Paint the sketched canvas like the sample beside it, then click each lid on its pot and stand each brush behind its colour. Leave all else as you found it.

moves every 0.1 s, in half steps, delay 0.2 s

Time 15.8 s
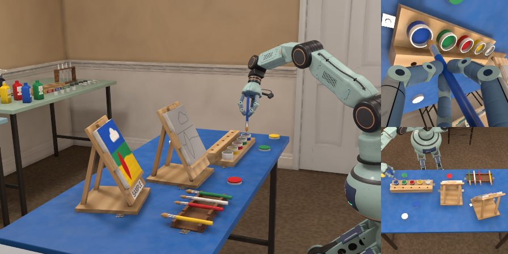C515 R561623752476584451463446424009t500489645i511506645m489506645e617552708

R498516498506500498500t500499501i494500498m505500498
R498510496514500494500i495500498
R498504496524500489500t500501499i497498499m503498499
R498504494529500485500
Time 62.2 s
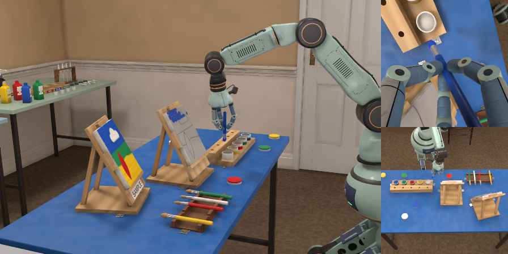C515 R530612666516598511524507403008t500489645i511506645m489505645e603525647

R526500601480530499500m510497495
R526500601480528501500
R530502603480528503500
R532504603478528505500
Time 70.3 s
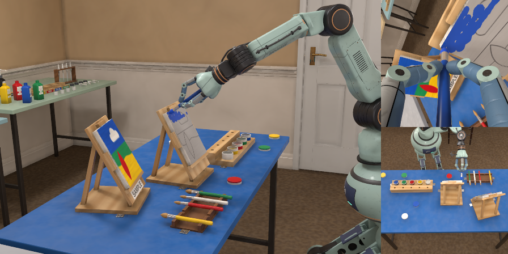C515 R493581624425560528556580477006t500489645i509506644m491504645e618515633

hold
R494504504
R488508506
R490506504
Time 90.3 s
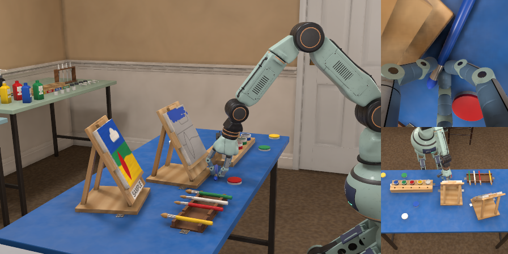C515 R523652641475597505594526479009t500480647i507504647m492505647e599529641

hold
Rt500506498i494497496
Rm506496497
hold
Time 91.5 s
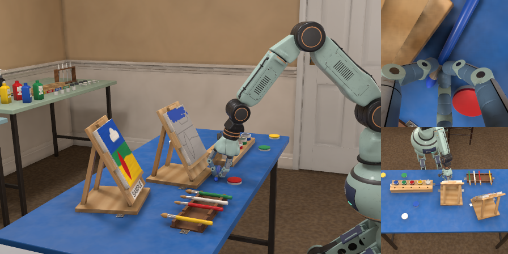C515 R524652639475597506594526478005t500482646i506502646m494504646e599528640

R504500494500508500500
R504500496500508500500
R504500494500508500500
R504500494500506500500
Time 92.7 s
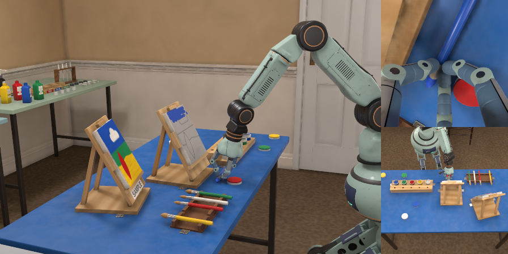C515 R526652636475596510589527463004t500483646i506502646m494503646e600528637

Rt500494500i504503500m496503500
Rt500490501i512508500m488507500
Rt500490501
Rt500495501i509506501
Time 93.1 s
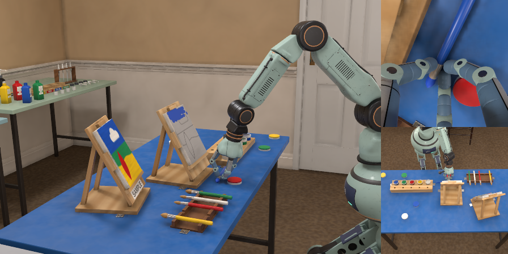C515 R526652636476596510589526463010t500480646i508503646m491505646e600528637

Rt500503500m494504501
Rt500506500i502502501m495503501
Ri502502501m496503501
Ri502503501
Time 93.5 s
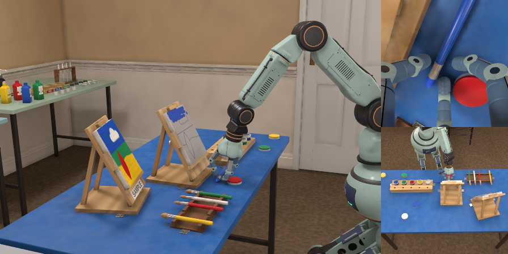C515 R526652636476596510589526463030t500472647i518510646m482510646e600528637

Ri503503501
hold
R498498502500500498500m497502502
R498496506500500496500
R498496510498498494500m499501501
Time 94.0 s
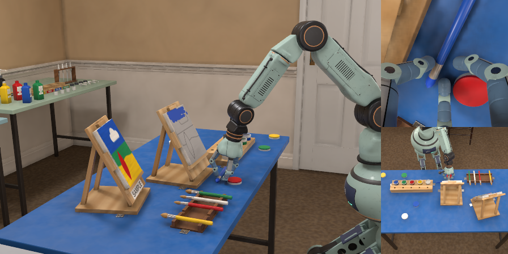C515 R526652636476596510589526463029t500477647i519511646m480511646e600528637

R500498514498496492500i499499500m501500500
R501500516498494492500m502499499
R503502516496494490500
R503500518496494490500m502499499
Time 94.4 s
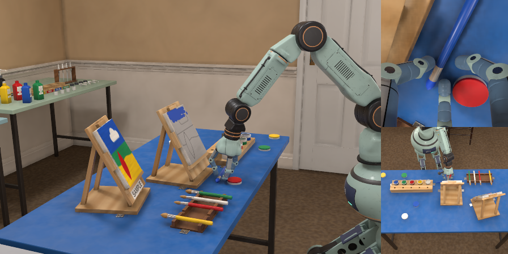C515 R526651638480598508591521465032t500477647i521512647m478513648e599528639

R501500518496494490500
R503502518498494488500
R503502518498494488500
R503502518496494490500
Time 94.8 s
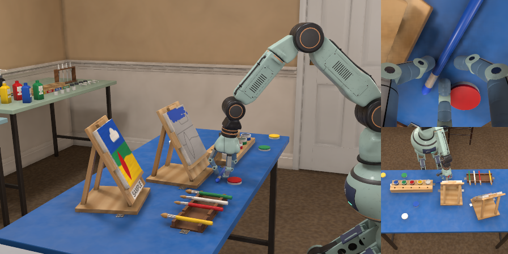C515 R527652642487599504594513469030t500477647i520512647m480512647e597530641

R501500518496494490500
R500504512
R500508506500498496500
R502506502
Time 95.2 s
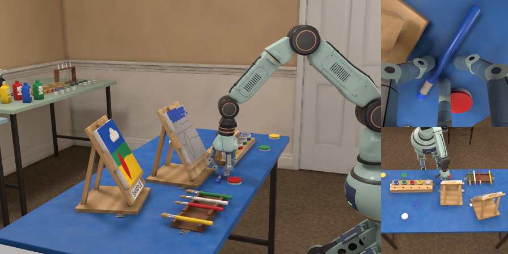C515 R528652645494600502596506472030t500477647i520512647m480512646e596532643

hold
hold
Rt500505500i496498500m504498500
hold
Rt500505500i496498500
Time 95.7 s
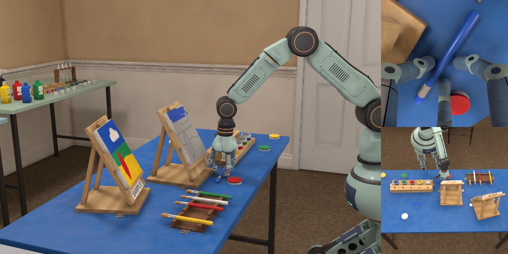C515 R528653646496600501596504473029t500477647i519511647m480511646e595532644

Rt500505500i496498500m504498500
Rt500505500i496498500m504498500
Rt500503500i496497500
Rt500499500i495497500m504497500
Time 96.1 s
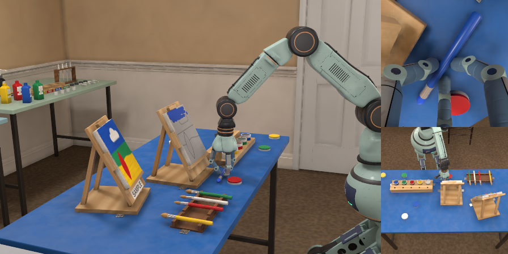C515 R528653646496600501596504473019t500483647i515509647m484509646e595532644

Ri495497500m504497500
R498504500i499499499m504497500
Rt500501499m505497499
Rm505497499
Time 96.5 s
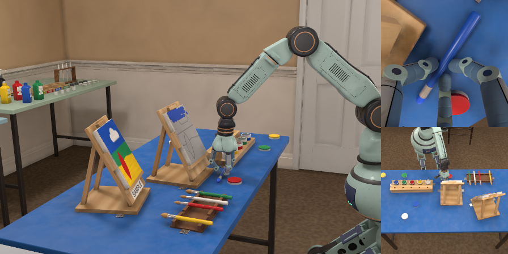C515 R528653646496600501596504473015t500482647i512507647m488508647e595532644

Ri501500500m504496500
Rm504496500
Rm504496500
hold
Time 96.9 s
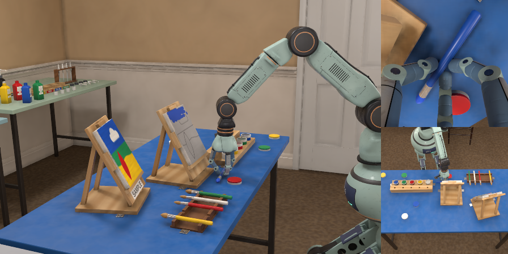C515 R528653646496600501596504473013t500482647i513508646m491506647e595533644

Rt500505498i496497498m504496497
Rt500507497i494496497m505495496
Rt500508497i494496497
Ri497498498
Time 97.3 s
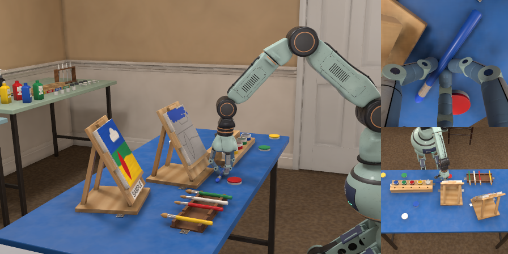C515 R528653646496600501596504473010t500482647i511507646m494505647e595532644

Rt500506498i498498499
Rm503494497
hold
hold
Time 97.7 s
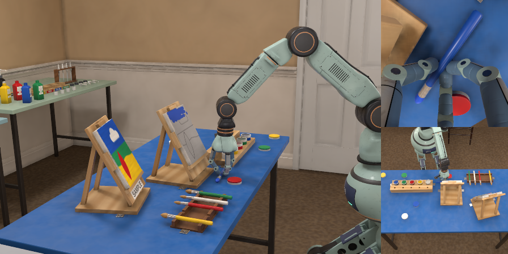C515 R528653646496600501596504473008t500482647i509506645m495505646e595533644

R502494500
R502486500
R502480498i497498498m504495497
R504478498
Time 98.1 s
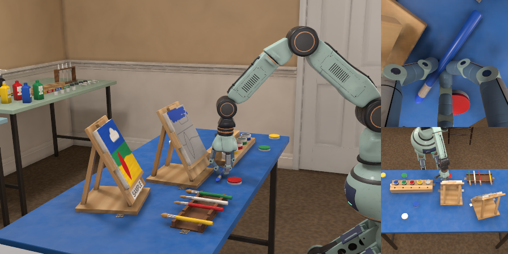C515 R528652646496600501596504473008t500482647i509506645m495505646e595532644

R508468498
R510458498
R510456496
R508460496
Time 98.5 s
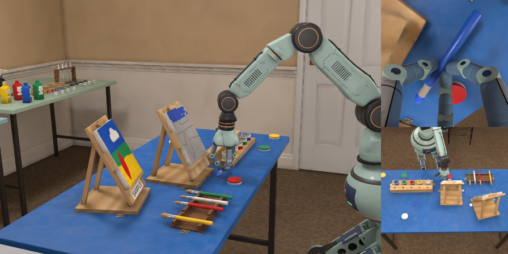C515 R529646645496600501596504473008t500482647i509506645m495505646e598529643

R504476498
hold
hold
hold
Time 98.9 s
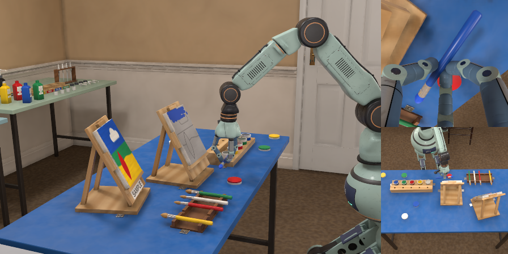C515 R531639645496600501596504473008t500482647i509506645m495505646e603525643

R497500478498510498500
R492500456496522496500
R488500442496528496500
R486500438496532496500
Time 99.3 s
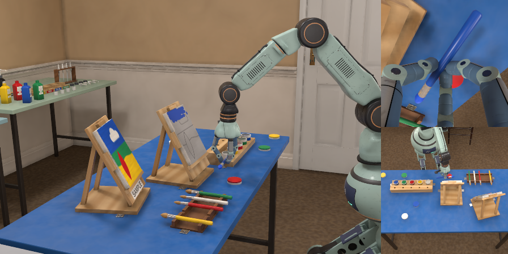C515 R530639642497600500595503468008t500482647i509506645m495505646e602525643

R484498437496532496500
R484496437498532496500
R482496439498532496500
R480496439496534498500
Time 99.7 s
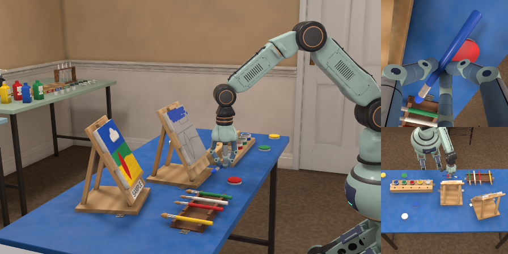C515 R527639628500600498585499447008t500482647i509506645m495505646e599528638

R480496439496532498500
R478494439498532498500
R478494441498532498500
R478494441496534498500
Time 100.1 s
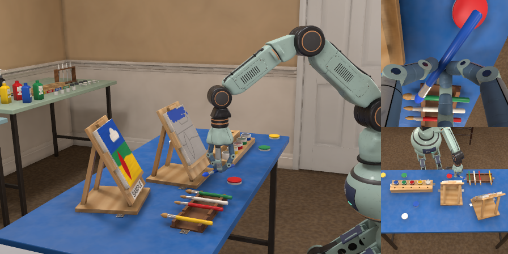C515 R523638615502600496569496428008t500482647i509506644m495505646e596532633

R478496441496532498500
R476496441498532498500
R478498441498532498500
R478498443498532498500
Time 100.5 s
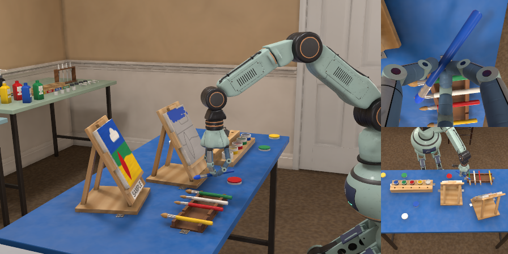C515 R518637602502600494549494413008t500482647i509506644m495505646e593536628

R478498441496532498500
R478500441496532498500
R478502439498534498500
R478502441498534498500
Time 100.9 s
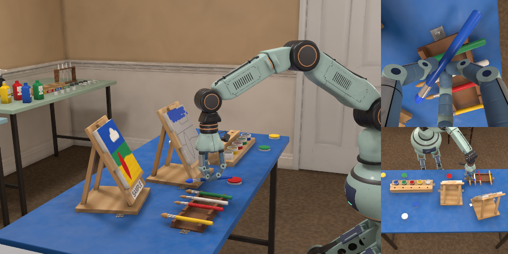C515 R513636587502600491524491403008t500482647i509506644m495505646e588545620

R480504439496532498500
R480506439496532500500
R478508439496532500500
R478510439496532500500
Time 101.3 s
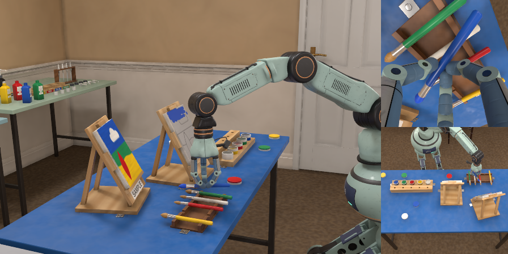C515 R508637576502599489502489401008t500482647i509506644m495505646e585551615

R478512437494532500500
R478512439494532500500
R478512445494528502500
R480512455494522502500
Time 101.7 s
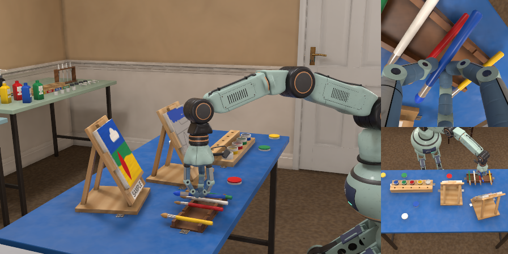C515 R504639562500599486478486403008t500482647i509506644m495505646e582562608

R487506474494512502500
R496502490
hold
hold
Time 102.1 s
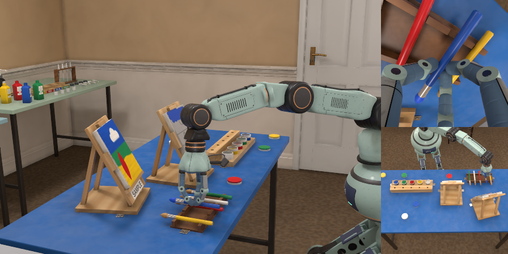C515 R500641554496598483466483408008t500482647i509506644m495505646e580573603

R498518500
R498536502502500502500
R498536500
R500522500i498498499
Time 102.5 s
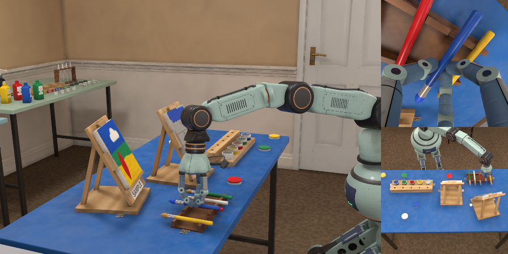C515 R500643554496598483466483408008t500482647i509506644m495505646e580574603

R500512500t500504498i501499500m500498498
Rt500500499i506503501m492502500
Rt500497500i509505502m487505501
R500500500t500497500i510505502m487505501
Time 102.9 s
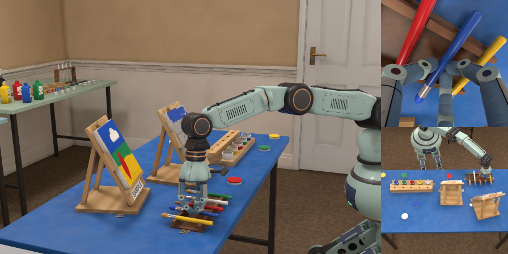C515 R500647554495599483466483408010t500482647i510506645m494506645e580575603

Rt500497500i506503501
hold
Rm499500500
hold
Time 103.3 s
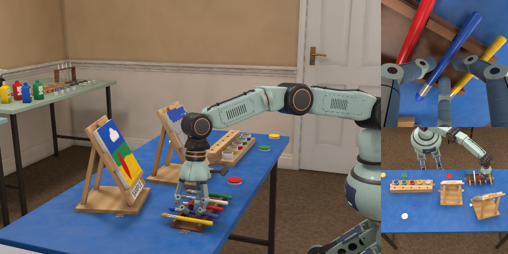C515 R500647554495599483466483408026t500479647i518511646m482511646e580575603

hold
R500478500
R502458500500498500500t500501500
R506458500506494502500t500504498i495497498m505498498
R512470502512488506500t500501500i500499500m500501500
R514480502518480509500t500503499i496498499m504498499
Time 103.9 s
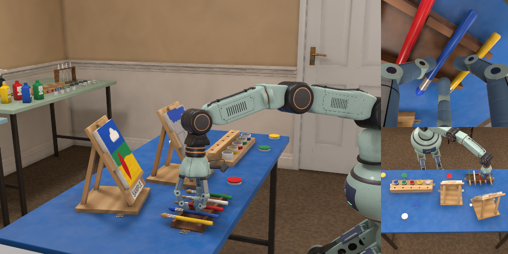C515 R500643554495598483467483407027t500479647i519511646m481510646e580573603

R516484503520476511500t500505498i494496497m506496497
R516490503522476511500t500499501i501501501m498501501
R512490504522474513500m498501501
R510492502522474513500
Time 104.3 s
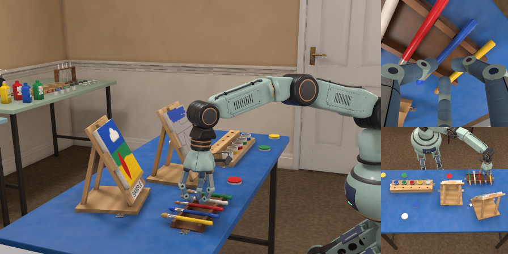C515 R503638555490599496482494402016t500484645i513508644m486508644e585564600

R508492504522474513500i502501501m499501501
R508492502522472511500
R506494502520472511500
R504496502520474511500
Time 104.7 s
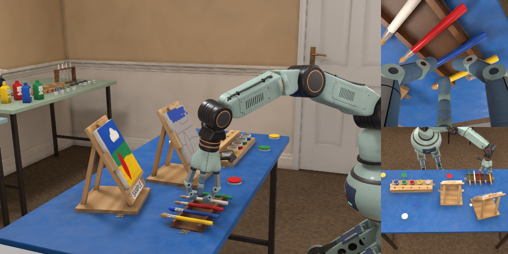C515 R505636556481598508499508400023t500480647i517510647m483510646e588559598

R504496502520474511500
R504496502522472509500
R502498502520472509500
R502500500520472509500
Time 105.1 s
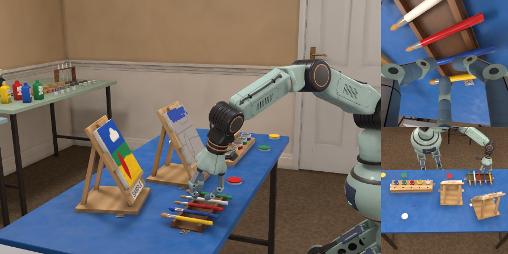C515 R506635557469593519520526406024t500480647i517510647m483510646e592554596

R502500498520472509500
R502502500520472507500
R502502500520472507500
R504504498520472507500
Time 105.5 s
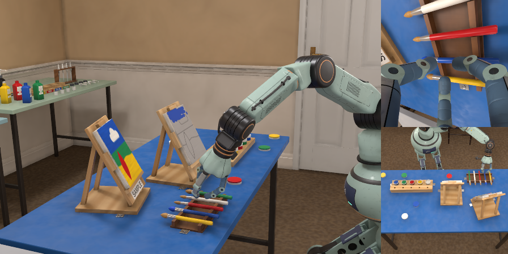C515 R506635557459588525535540415024t500480647i517510647m483510646e594552595

R504506496520472507500
R502506498522472505500
R502508496520470505500
R504510496520470505500
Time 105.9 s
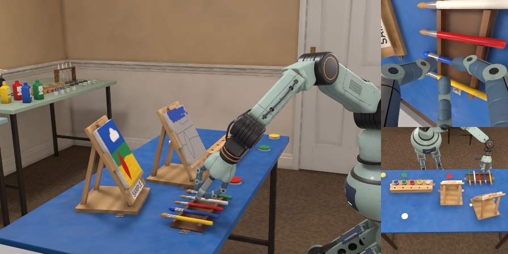C515 R506635557449582528549554431024t500480647i517510647m483510646e596550594

R506510496520470503500
R506512494520472503500
R506514494520472503500
R506514496518476501500
